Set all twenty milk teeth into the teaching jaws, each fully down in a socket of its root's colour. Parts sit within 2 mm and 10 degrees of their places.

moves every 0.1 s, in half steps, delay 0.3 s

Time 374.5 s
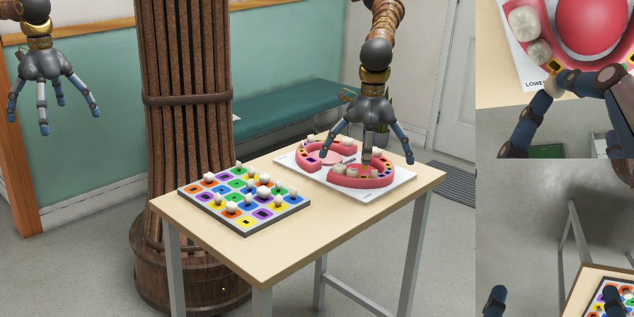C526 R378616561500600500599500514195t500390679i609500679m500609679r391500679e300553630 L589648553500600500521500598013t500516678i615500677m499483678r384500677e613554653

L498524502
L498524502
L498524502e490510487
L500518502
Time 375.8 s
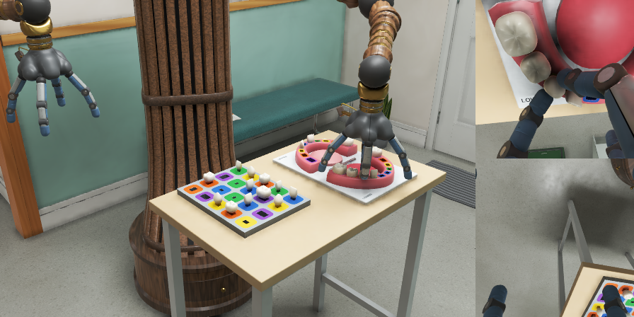C526 R378616561500600500599500514195t500390679i609500679m500609679r391500679e300553630 L589658553500600500522500598016t500518679i615500677m499482678r384500677e611559652

L444458489500514500500i518500491m500498501r484500491e493476473
L415472482500516500500t500502501i520500489r480500488e480484454
L402484478500516500500i519500488m501498501r480500487e471496447
L401492478500516500500i513500490r485500489e465506444
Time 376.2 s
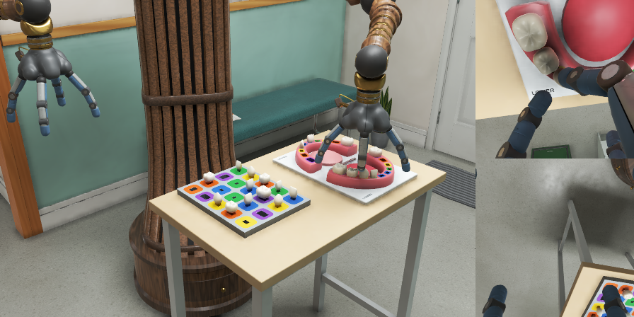C526 R378616561500600500599500514195t500390679i609500679m500609679r391500679e300553630 L582650552500600500528500596019t500519678i622500674m499481677r378500674e611555650

L401496480500516500500i510500492e463504444
L401498480500516500500r495500496e459504443
L403498480500516502500r497500498e454506441
L401498480500516502500i501500499e453508443
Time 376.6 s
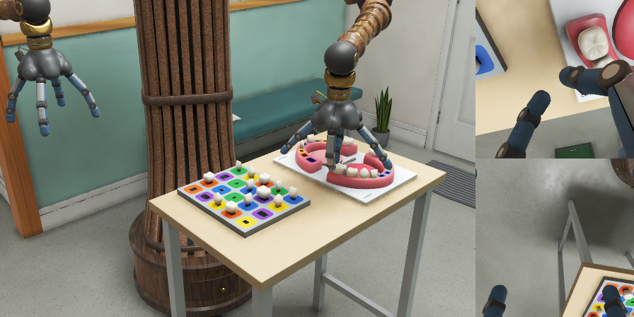C526 R378616561500600500599500514195t500390679i609500679m500609679r391500679e300553630 L563648547500600500538500592022t500521679i641500662m500479678r359500661e607554642

L401498478500516500500i501500499r499500499e448504442
L402500478500516500500e444506442
L403498480498516500500e443504445
L403498480498516500500r497500497e439506447
